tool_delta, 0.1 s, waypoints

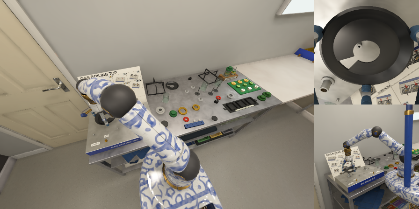R -345 587 390, 0 100 0, -44 0 90, 131, tips 0 -74 147, 64 36 147, -64 36 147. Base. Camera 1596, 0 77 64, 100 0 0

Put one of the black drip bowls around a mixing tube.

R515499507500500482486t500515502i480489503m520488503 B500500500
